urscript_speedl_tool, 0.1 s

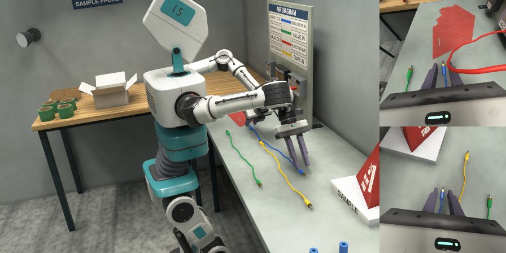R 348 751 1256, 15 84 -52, -96 1 -27, 32. L 220 758 1728, -19 68 71, 96 -1 26, 32. Base. Camera 795, -5 39 92, 99 12 0

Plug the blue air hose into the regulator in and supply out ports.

speedl(in_tool([-0.034, 0.002, 0.064, -0.01, 0.01, 0.05]), a=5) # right
rq_move(191) # right
speedl(in_tool([-0.042, 0.005, 0.036, 0.00, 0.00, 0.00]), a=5) # left
rq_move(191) # left
set_base([0.000, 0.000, 0.00])
